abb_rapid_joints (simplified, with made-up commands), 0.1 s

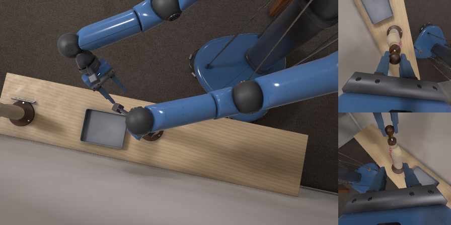R joints 14 45 53 50 -109 84, 652 -190 344, -6 76 -65, 100 8 0, 45. L joints -25 51 57 0 -108 125, 640 -45 347, 0 0 -100, -99 -17 0, 28. Torso joints 788. Base. Camera 608 40 1389, -5 -7 -100, -78 62 0
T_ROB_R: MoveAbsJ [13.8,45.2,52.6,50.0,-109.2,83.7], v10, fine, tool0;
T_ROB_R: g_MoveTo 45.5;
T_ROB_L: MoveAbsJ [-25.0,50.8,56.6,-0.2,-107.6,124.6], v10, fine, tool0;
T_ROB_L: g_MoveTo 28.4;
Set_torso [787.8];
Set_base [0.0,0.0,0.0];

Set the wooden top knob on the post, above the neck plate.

T_ROB_R: MoveAbsJ [13.8,45.2,52.7,50.0,-109.2,83.8], v10, fine, tool0;
T_ROB_L: MoveAbsJ [-25.1,50.9,55.5,-0.1,-106.5,124.7], v50, fine, tool0;
T_ROB_L: g_MoveTo 12.1;
Set_base [-0.1,0.0,0.0];
